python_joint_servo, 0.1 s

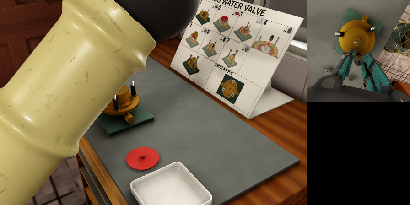R joints 134 19 60 100 -50 -74 -13, 680 43 1000, 1 0 -100, -97 24 -1, 30. Torso joints 455. Camera 197 -589 1405, 63 57 -53, 65 -76 -5
arm.servo_j([2.340, 0.337, 1.046, 1.740, -0.877, -1.293, -0.219])
arm.gripper.move(0.030)
torso.move(0.455)

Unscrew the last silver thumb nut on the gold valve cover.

arm.servo_j([2.408, 0.295, 0.954, 1.740, -0.793, -1.231, 0.201])
